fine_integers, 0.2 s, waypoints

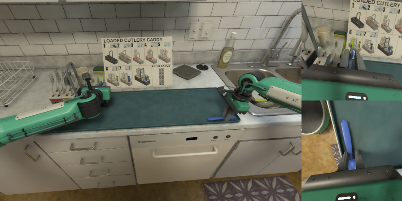R 579 -398 934, 0 14 -99, 100 2 0, 18. L 723 202 1046, 97 3 -23, 1 -100 -7, 17. Base. Head -3 41. Camera 139 -6 1445, 75 -4 -66, -6 -100 0
57902,-39831,93395,-21313,-21702,-1522,1842,72269,20211,104619,-24165,530,-19110,1714,0,0,0,-573,7189

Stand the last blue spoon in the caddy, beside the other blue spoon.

58018,-39720,93259,-22008,-22395,-61,1829,72284,20189,104619,-24174,526,-19118,1714,6,1,-2,-565,7187
